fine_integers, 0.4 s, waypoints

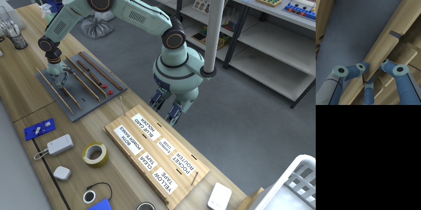R 513 -315 59, 18 1 -98, 98 3 18, 10, tips 0 -6 145, 14 10 147, -14 10 147. Base. Camera 604 620 810, -41 -47 -78, -75 66 0
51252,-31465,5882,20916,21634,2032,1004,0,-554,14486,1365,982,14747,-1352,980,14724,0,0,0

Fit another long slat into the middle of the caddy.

51219,-31216,8249,20913,21634,2033,0,0,938,13566,997,-300,14362,-889,-215,14283,-17,-20,1
